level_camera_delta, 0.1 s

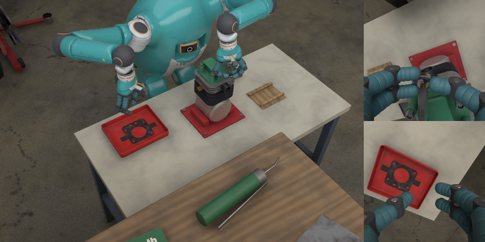R -194 1100 1044, -1 100 0, -46 -1 -89, 28, tips 0 -23 145, 12 22 147, -12 22 147. L 175 1061 1156, 13 99 -3, -98 12 -16, 10, tips 0 14 129, 12 -13 131, -12 -14 131. Base. Camera 1374, 0 75 66, 100 1 0

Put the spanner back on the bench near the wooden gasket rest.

R499500500500500500499t500500500i500500500m500500500 L488500499500504501490t500490494i500512493m500515490
